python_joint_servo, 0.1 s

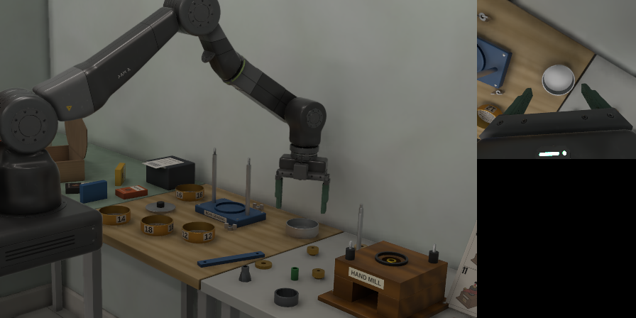R joints 14 67 56 0 57 -46, 677 -215 75, -1 0 -100, 54 -84 -1, 99. Torso joints 456. Base. Camera -674 -1419 658, 66 70 -25, 73 -68 3
arm.servo_j([0.237, 1.171, 0.982, 0.004, 0.994, -0.807])
arm.gripper.move(0.099)
torso.move(0.456)
base.move(0.000, 0.000, 0.000)

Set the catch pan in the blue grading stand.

arm.servo_j([0.235, 1.178, 0.965, 0.000, 0.993, -0.794])
